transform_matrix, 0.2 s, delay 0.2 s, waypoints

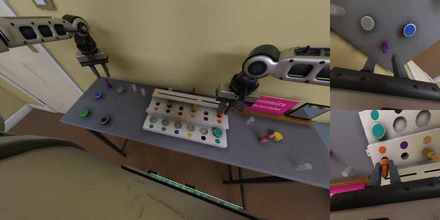R 414 -120 83, 0 0 -100, -8 100 0, 18. L 455 465 84, 0 0 -100, -56 83 0, 35. Base. Head 18 55. Camera 108 22 443, 54 18 -82, 31 -95 0
right matrix: -0.997 -0.079 -0.001 0.414 -0.079 0.997 0.000 -0.120 0.001 0.000 -1.000 0.083; gripper: 0.018
left matrix: -0.827 -0.563 -0.001 0.455 -0.563 0.827 -0.003 0.465 0.003 -0.002 -1.000 0.084; gripper: 0.035
base: 0.000 0.000 0.000
head: 0.313 0.962

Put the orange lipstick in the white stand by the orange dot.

right matrix: -0.998 -0.070 -0.001 0.414 -0.070 0.998 0.001 -0.120 0.001 0.001 -1.000 0.078; gripper: 0.014
left matrix: -0.827 -0.562 -0.001 0.455 -0.562 0.827 -0.003 0.463 0.003 -0.002 -1.000 0.067
head: 0.310 0.959
